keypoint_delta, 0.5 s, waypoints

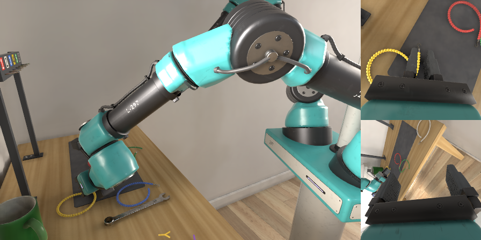R -16 194 1008, -76 60 -25, 18 56 81, 94. L -251 373 512, -57 63 52, 67 0 74, 16. Camera 397, 0 34 94, 100 1 0

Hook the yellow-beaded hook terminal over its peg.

R500500500 L500501500489500488511500512
